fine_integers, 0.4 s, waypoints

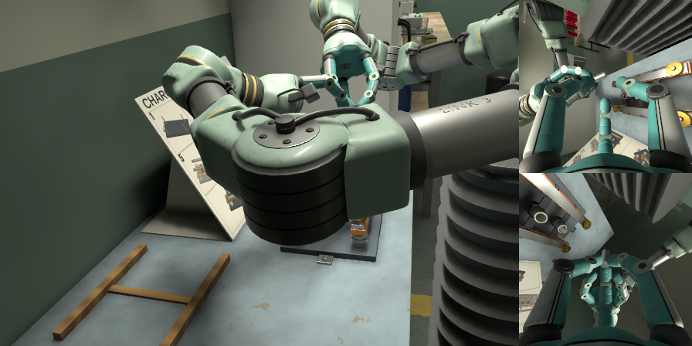R 363 -33 1073, -26 75 -61, -27 56 79, 8, tips 0 -13 145, 9 6 145, -10 6 145. L 390 30 1070, -65 -64 -40, -35 73 -59, 36, tips 0 26 146, 23 -13 147, -22 -13 147. Base. Camera 272 738 1289, 31 -87 -39, -95 -30 -8
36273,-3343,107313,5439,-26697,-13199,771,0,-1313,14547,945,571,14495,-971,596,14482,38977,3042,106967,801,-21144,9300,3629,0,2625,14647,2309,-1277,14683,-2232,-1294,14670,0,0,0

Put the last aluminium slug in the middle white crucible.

36266,-3357,107310,5439,-26694,-13200,0,0,376,13626,-1183,-661,13024,1150,-648,13004,39857,4006,107541,803,-21145,9280,3664,0,2642,14652,2260,-1300,14624,-2272,-1303,14679,13,0,1
